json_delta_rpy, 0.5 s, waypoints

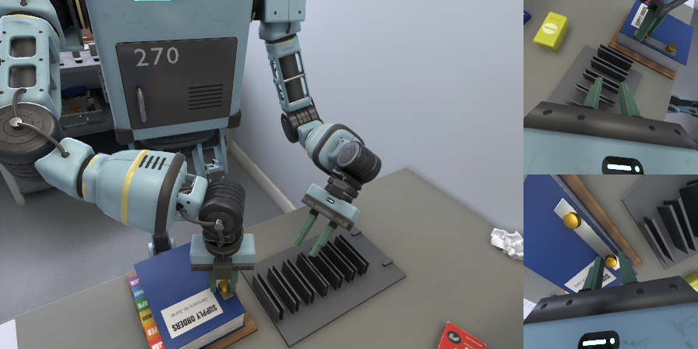R 481 -28 814, 0 -1 -100, 32 95 -1, 27. L 476 160 848, 28 -65 -71, -92 -40 0, 30. Base. Camera 852 -145 1385, -71 35 -61, 39 92 7

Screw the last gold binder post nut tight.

{"right": {"position": {"x": -1.0, "y": 0.1, "z": 0.7}, "rotation": {"roll": 0.2, "pitch": 0.1, "yaw": 18.8}, "grip": 0.00}, "left": {"position": {"x": 0.5, "y": -0.8, "z": 0.7}, "rotation": {"roll": -0.1, "pitch": 0.5, "yaw": 0.4}}, "base": {"forward": -0.5, "left": 0.1, "turn_left": 0.0}}
